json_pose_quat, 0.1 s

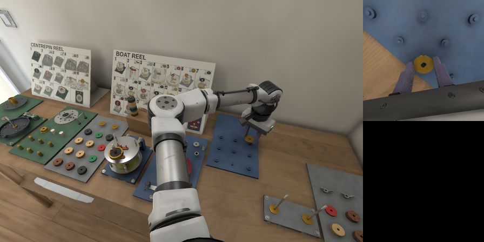R 802 -98 53, 0 0 -100, 49 87 0, 36. Base. Head 18 43. Camera 249 25 603, 70 23 -68, 31 -95 0
{"arm": {"position": [0.802, -0.098, 0.053], "rotation": [0.000, 0.254, 0.967, 0.000], "gripper": 0.036}, "base": [0.000, 0.000, 0.000], "head": [0.315, 0.749]}

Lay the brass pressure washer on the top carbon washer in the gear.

{"arm": {"position": [0.781, -0.064, 0.086], "rotation": [0.000, 0.253, 0.967, 0.000], "gripper": 0.033}, "head": [0.313, 0.750]}
